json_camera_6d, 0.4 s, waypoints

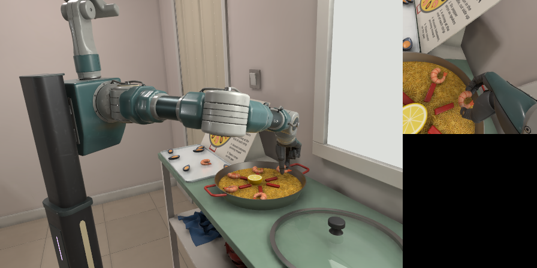R 292 117 1016, 7 96 28, 41 -28 87, 39, tips 15 17 125, 24 71 126, 6 72 125, -10 41 60, -22 40 54. Base. Camera 475, -7 -96 -27
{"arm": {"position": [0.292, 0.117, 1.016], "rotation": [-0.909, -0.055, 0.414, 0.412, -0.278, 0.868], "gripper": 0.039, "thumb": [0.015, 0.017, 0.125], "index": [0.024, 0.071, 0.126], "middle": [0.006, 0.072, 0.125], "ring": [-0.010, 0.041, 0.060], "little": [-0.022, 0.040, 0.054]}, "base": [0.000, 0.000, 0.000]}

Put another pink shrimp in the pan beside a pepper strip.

{"arm": {"position": [0.296, 0.139, 1.023], "rotation": [-0.903, -0.059, 0.425, 0.424, -0.278, 0.862], "gripper": 0.024, "thumb": [0.015, 0.025, 0.124], "index": [0.023, 0.067, 0.125], "middle": [0.006, 0.069, 0.124], "ring": [-0.010, 0.041, 0.060], "little": [-0.021, 0.040, 0.054]}, "base": [0.000, 0.000, 0.000]}
